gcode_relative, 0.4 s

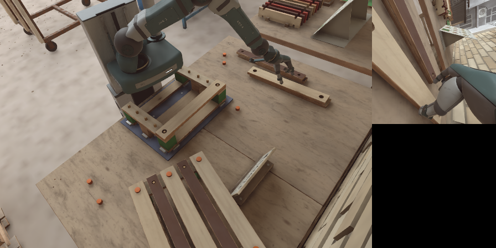R 412 594 915, 52 5 -85, -9 100 0, 46, tips 15 5 125, 15 88 126, 7 43 74. Base. Camera 952 -240 1738, -57 27 -77, 55 82 -12

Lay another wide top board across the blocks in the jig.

G91 G1 X0.0 Y-0.2 Z-13.6 A0.0 B0.0 C0.0 S46.0
